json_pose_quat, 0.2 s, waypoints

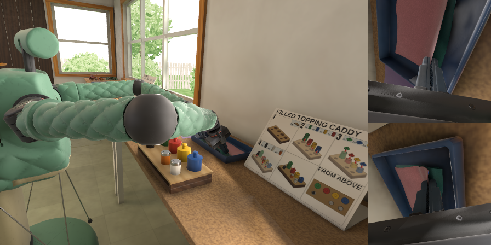R 856 -386 814, 57 0 -82, -82 -1 -57, 2. L 855 -185 815, 57 0 -82, -82 0 -57, 2. Base. Camera 216 -1124 1235, 46 84 -29, 89 -46 5
{"right": {"position": [0.856, -0.386, 0.814], "rotation": [0.212, -0.677, 0.672, -0.212], "gripper": 0.002}, "left": {"position": [0.855, -0.185, 0.815], "rotation": [0.211, -0.673, 0.677, -0.213], "gripper": 0.002}, "base": [0.000, 0.000, 0.000]}

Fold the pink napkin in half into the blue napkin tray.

{"right": {"position": [0.856, -0.386, 0.815], "rotation": [0.211, -0.678, 0.671, -0.214], "gripper": 0.017}, "left": {"position": [0.855, -0.185, 0.816], "rotation": [0.212, -0.673, 0.676, -0.212], "gripper": 0.017}}
